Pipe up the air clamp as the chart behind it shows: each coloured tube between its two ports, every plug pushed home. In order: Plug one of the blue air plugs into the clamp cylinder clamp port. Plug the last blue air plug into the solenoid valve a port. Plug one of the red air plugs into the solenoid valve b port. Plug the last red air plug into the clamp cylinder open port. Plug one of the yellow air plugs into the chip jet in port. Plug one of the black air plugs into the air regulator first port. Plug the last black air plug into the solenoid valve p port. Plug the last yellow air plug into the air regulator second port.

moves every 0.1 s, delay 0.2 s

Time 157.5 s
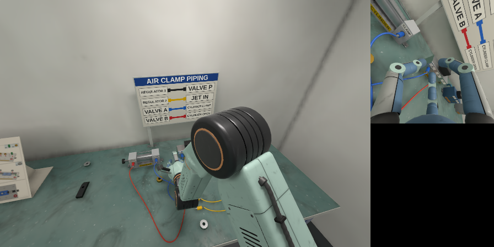C534 R488639375478526594582452533030t500477647i520511647m480511647e517540295 E487533

B502460500
B502460500
B502461500
B502461500
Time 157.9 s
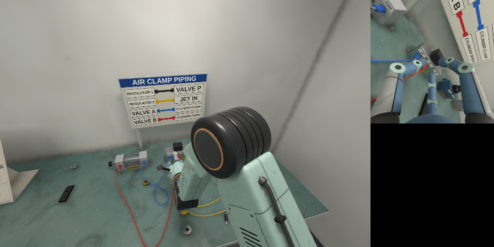C534 R488639375478526594582452533030t500477647i520511647m480511647e517540295 E487533

B502461500
B502462500
B502462500
B502463501
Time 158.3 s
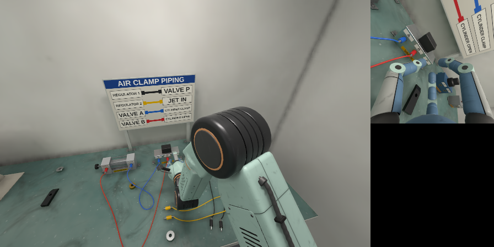C534 R488639375478526594582452533030t500477647i520511647m480511647e517540295 E487533

B502464501
B502465500
B502466500
B502468500
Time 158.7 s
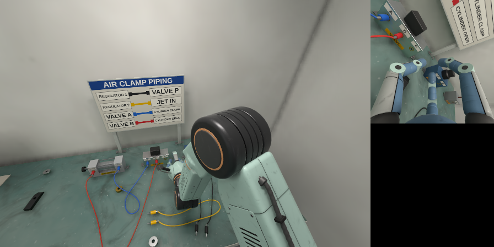C534 R488639375478526594582452533030t500477647i520511647m480511647e517540295 E487533

B502469500
B501471500
B501473500
B501474500
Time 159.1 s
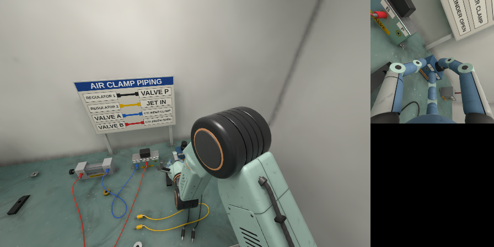C534 R488639375478526594582452533030t500477647i520511647m480511647e518540295 E487533

B501476500
B501478500
B501481500
B501483500
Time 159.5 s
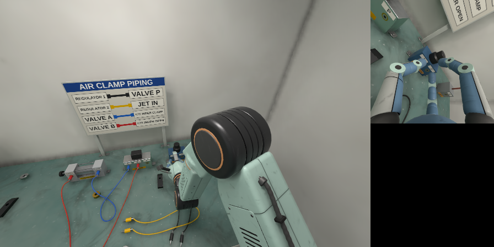C534 R488639375478526594582452533030t500477647i520511647m480511647e518540295 E487533

B501485500
B501487500
B501489500
B501491500
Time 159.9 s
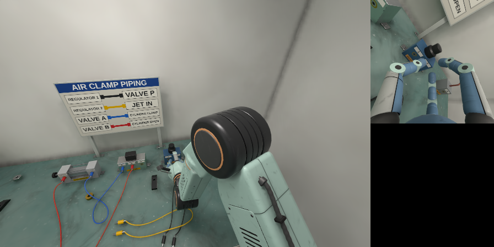C534 R488639375478526594582452533030t500477647i520511647m480511647e518540295 E487533

B500494500
B500497500
hold
hold
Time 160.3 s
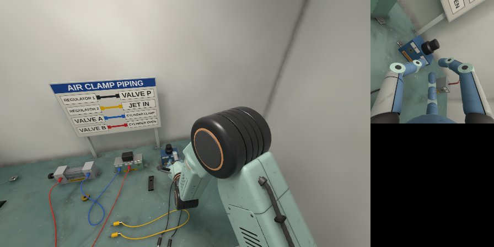C534 R488639375478526594582452533030t500477647i520511647m480511647e519540295 E487533

hold
hold
E502501
E512508
E524516
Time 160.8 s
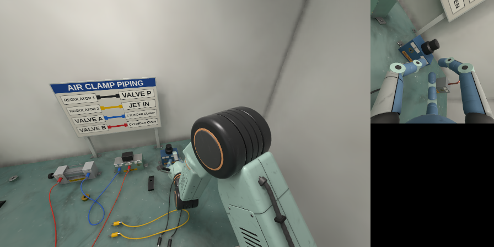C534 R488639375478526594582452533030t500477647i520511647m480511647e519540295 E487533

E526518
hold
hold
hold
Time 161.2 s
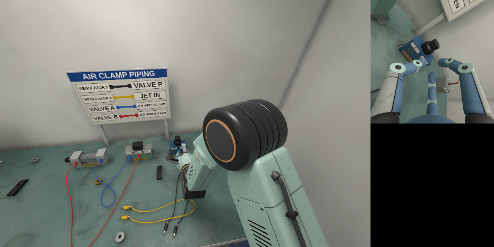C537 R501638376486526595584452526030t500477647i520511647m480511647e525539294 E492537

hold
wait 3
R496501498499496500500
R491502495498491500500
R486503492498486499500
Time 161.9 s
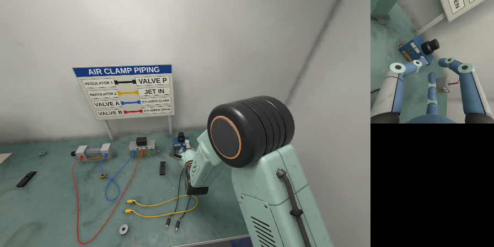C538 R503638376487526596584452524030t500477647i520511647m480511647e526539294 E493538

R483504491497483499500
R481505491496481499500
R481504490497481498500
R481504489497481498500
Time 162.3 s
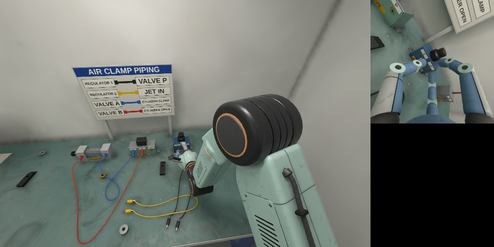C538 R497639373470530591578453541030t500477647i520512647m480511647e529538294 E493538

R482504487497481498500
R482504484497480498500
R483504482497480498500
R484503479497480498500
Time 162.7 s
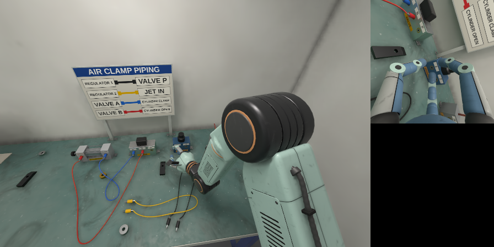C538 R488641367447535577562453563030t500477647i520512647m480511647e533537294 E493538

R485504476497480497500
R486504474498481497500
R486504472498481497500
R486504470498480497500
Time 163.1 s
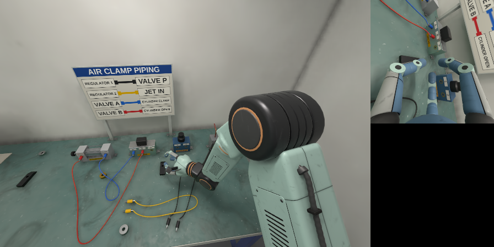C538 R480643357429540557539454580030t500477647i520512647m480511647e535536294 E493538

R486503468498480497500
R487503467498481497500
R488503466499481496500
R487503465499480496500
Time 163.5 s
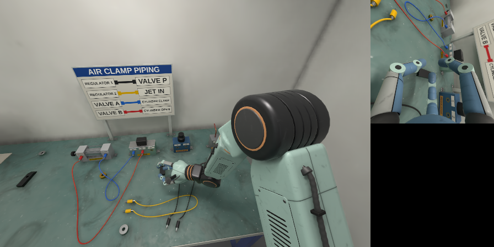C538 R474645344417545534512455589030t500477647i520512647m480511647e536535293 E493538

R486504464499480497500
R485506465499480497500
R483509466500481496500
R476516469500483497500
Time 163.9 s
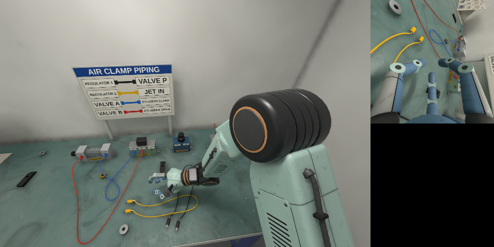C538 R468646327414550508483456588030t500477647i520512647m480511647e534535292 E493538

R472523474500487498500
R475522484500492498500
R483516493500496499500
R491509497
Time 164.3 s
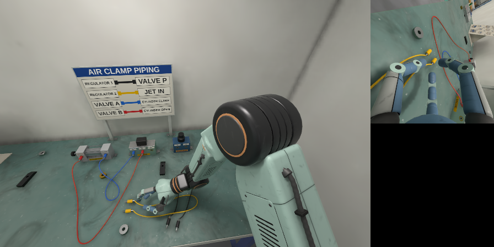C538 R458653314417554487460458581030t500477647i520512647m480511647e527539294 E493538

R497504500
hold
R500500500
hold
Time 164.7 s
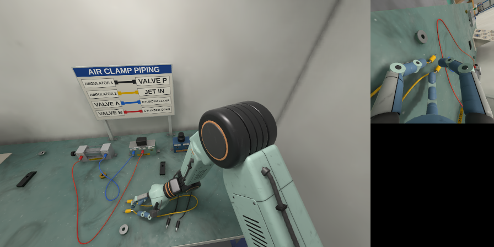C538 R453658312418555484457458580030t500477647i520512647m480511647e523543296 E493538

hold
hold
R495500500500503499500t500501500i499499500m501500500
R490500499500507497500
R487501498501509496500
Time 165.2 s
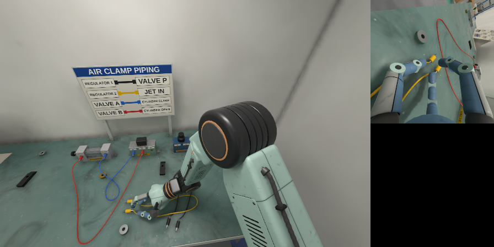C538 R453658312418555485458458580029t500477647i520512647m480511647e523543296 E493538

R486501498501509496500
R486501498500509496500
R486501499500509496500
R487505499500508497500
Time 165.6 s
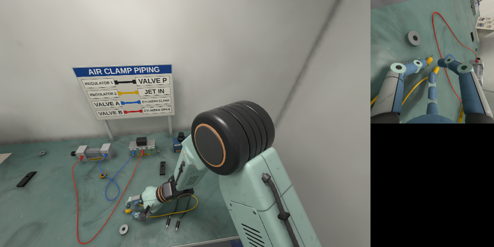C538 R447659311420559496466460585028t500478647i519511647m481511647e519541292 E493538

R489509499500506498500
R493511500500504499500
R497511500
R499509500
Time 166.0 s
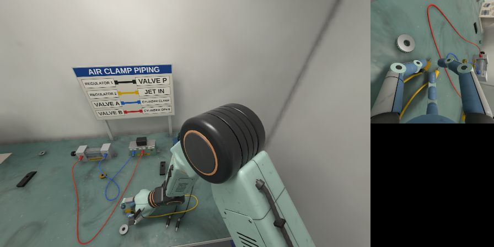C538 R442661311422562504473461588028t500478647i519511647m481511647e515540289 E493538

R499505500
hold
R500502500m500499500
hold
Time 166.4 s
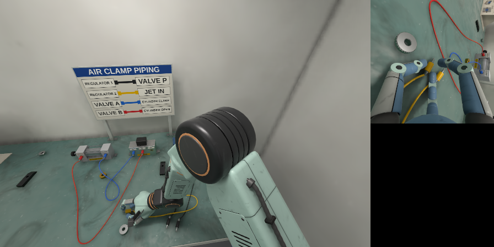C538 R442664311422562505474461588027t500479646i519511647m482512647e512543291 E493538

hold
Rt500504500i495498500m504497500
R500501500
Rt500504500i495497500m504497500
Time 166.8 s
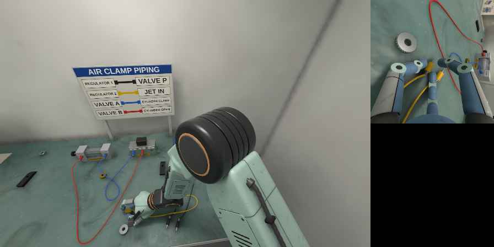C538 R442664311422562505474461588026t500480646i519511647m482511647e512543291 E493538

R499501500t500504500i495497500m504497500
R500502500t500501500i498498499m502498499
R500502500t500505498i493496497m506495497
Rt500507497i491495495m508494495
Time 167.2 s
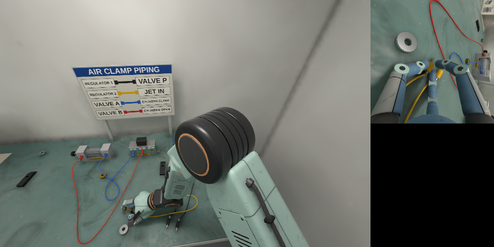C538 R442665311422563505474461588015t500485646i513508647m487509647e512543291 E493538

hold
R500501500i496498498
hold
R500501500
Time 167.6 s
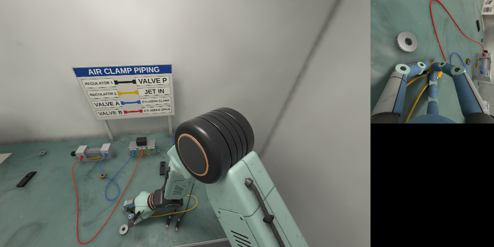C538 R442665311422563505474461588006t500487646i506503643m490509645e512544291 E493538

hold
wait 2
R499498500
R499495500
R500492500
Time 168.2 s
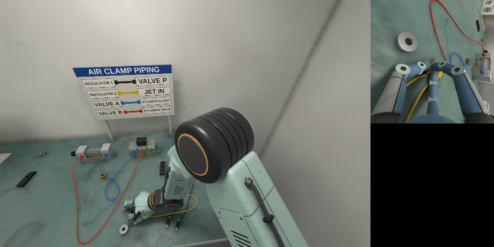C538 R442665311422562505474461588006t500487646i506503643m490509645e512544291 E493538

R500490500
R500487500
R500485500
R500486500
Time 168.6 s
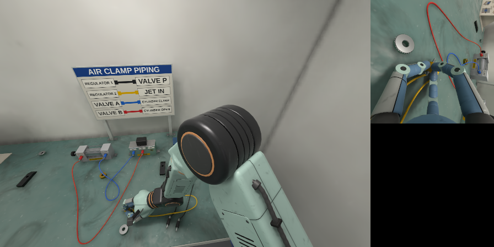C538 R442661311422563505474461588006t500487646i505503643m490509645e514541289 E493538

R500488500
R500493500
hold
hold
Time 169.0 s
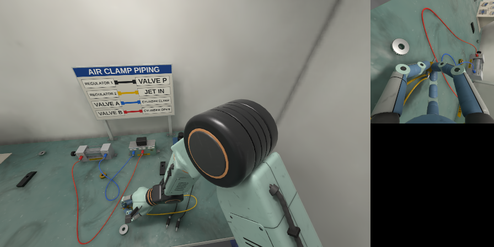C538 R442655311422562505474461588006t500487646i505503643m490509645e516537286 E493538

R503491506
R507480512501502500500
R512472519502504500500
R516470525502507501500
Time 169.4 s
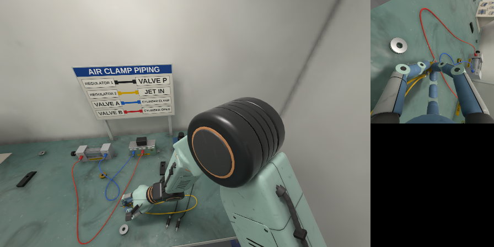C538 R443653313422563505474461588006t500487646i505503643m490509645e518536285 E493538

R518476530504511502500
R518484532506515502500
R517492530506516502500
R516498528507517502500
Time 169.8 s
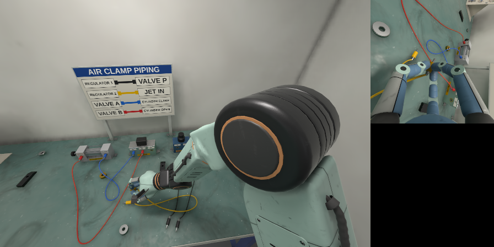C538 R450641325423560519487456589006t500487646i505503643m490509645e526529280 E493538

R517500528507518501500
R516500527507517501500
R516501528508518501500
R516501528508518500500
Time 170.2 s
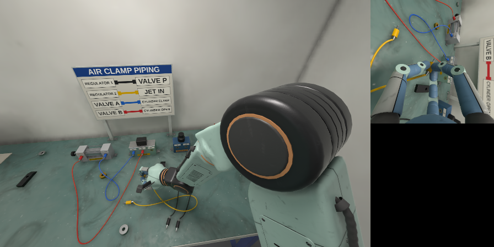C538 R457640338429556543510448585006t500487646i505503643m490509645e528528280 E493538

R516500528507517499500
R516500528507518498500
R516501529507518498500
R516501529507518498500
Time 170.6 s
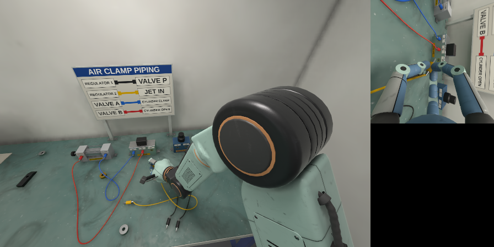C538 R465640351443550565531439573006t500487646i505503643m490509645e526530282 E493538

R516501529507517497500
R515500529507517496500
R515501530507518496500
R515501530507518496500
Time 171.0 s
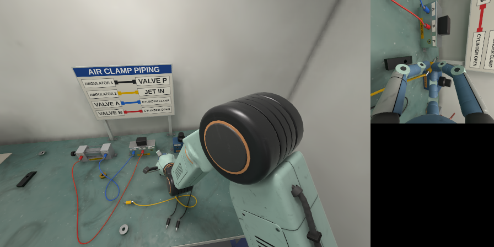C538 R473640364464544582545431557006t500487646i505503643m490509645e522533285 E493538

R515501531506517496500
R513501533506516496500
R510504536505515496500
R506506536503512496500
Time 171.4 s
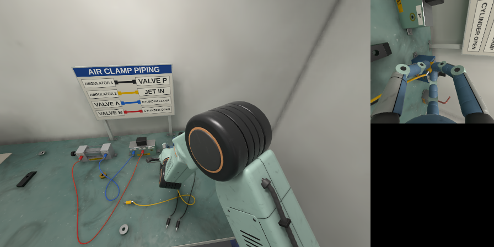C538 R481640378490538592552423537006t500487646i505503643m490509645e517539289 E493538

R502506531502507497500
R499506523
R499504512501501500500
hold
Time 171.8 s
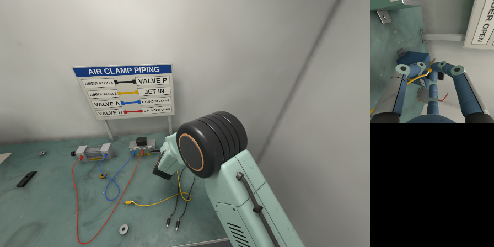C538 R484642392505534594553419526006t500487646i505503643m490509645e512548296 E493538

hold
hold
R499501500500503500500t500504498i501500500m504494498
R499503500500506500500t500503499i501501501m503495499
R498505500500507500500i502501501m502495499
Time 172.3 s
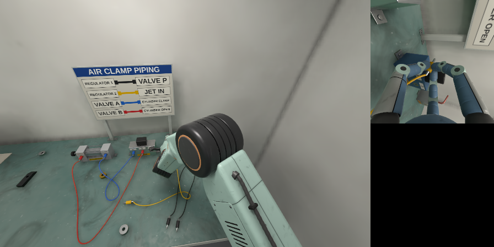C538 R484643394506533594553419525006t500487646i505503643m490509645e512551298 E493538

R499505500500507500500t500502499i502501501m502496499
R500506500500505500500i502501501m501496499
R500506501500503500500i502501501m501497499
R500506501
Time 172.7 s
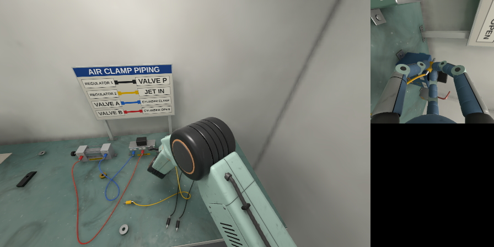C538 R484645394515533593556419520008t500486646i507504644m490509646e508554298 E493538

R500506501
R500506501t500501500m499493499
R500507501i501501500
hold
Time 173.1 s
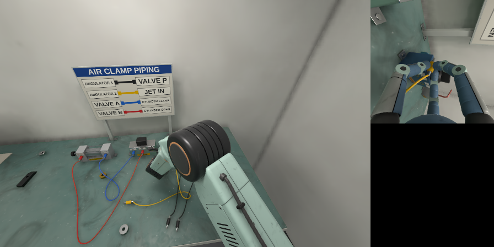C538 R484647395517533593556419518009t500487645i509505645m491512646e507556299 E493538

Ri500499500m500493499
hold
hold
Rt500503499i496496498m503490497
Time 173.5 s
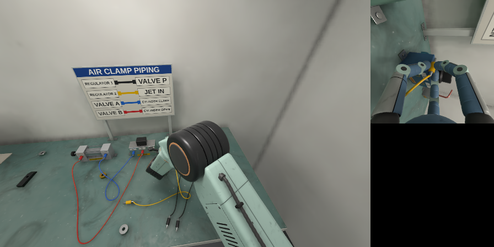C538 R484647395517533593556419518011t500488646i510507645m490513646e507557299 E493538

R500503500t500504498i494495497m505489496
R501497496
R504491491500499502500
R512492481500498505500t500504498i495498498m504492497
